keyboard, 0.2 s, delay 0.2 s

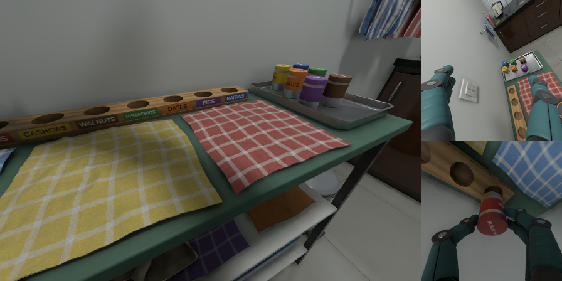R -393 53 262, -31 94 15, -44 0 -90, 40, tips 0 -29 145, 12 28 147, -12 29 147. L -18 -324 310, 67 43 61, 27 62 -74, 126, tips 0 75 145, 12 -74 147, -12 -74 147. Base. Head -26 34. Camera 175, 0 55 83, 100 0 0

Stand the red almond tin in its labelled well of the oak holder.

R> x14
